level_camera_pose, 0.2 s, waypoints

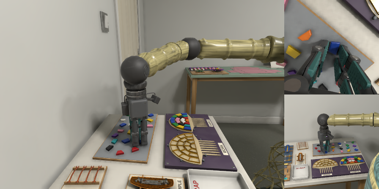R -25 309 516, 0 100 0, 21 0 -98, 23. Camera 338, -1 29 96, 100 4 0
R494577379500600500521500402023

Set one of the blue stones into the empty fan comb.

R494577379500600500521500402013
